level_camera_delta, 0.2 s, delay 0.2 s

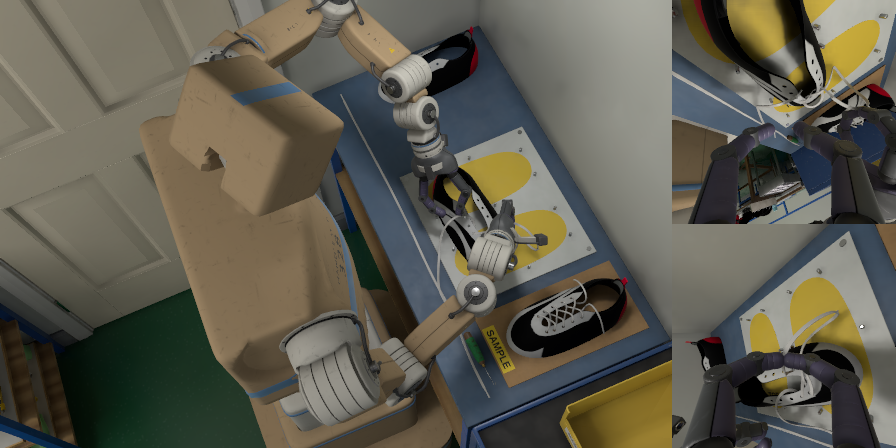R 168 1552 693, 27 74 62, 1 64 -76, 0, tips 0 -7 130, 0 6 131. L 45 1546 725, 25 83 -51, 93 -35 -12, 21, tips 0 19 146, 0 -18 146. Base. Camera 1660, -11 90 41, 99 12 0

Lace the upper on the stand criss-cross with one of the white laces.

R503496510500468495500t500505497i500491495 L500500500t500501500i500499500 B500500500
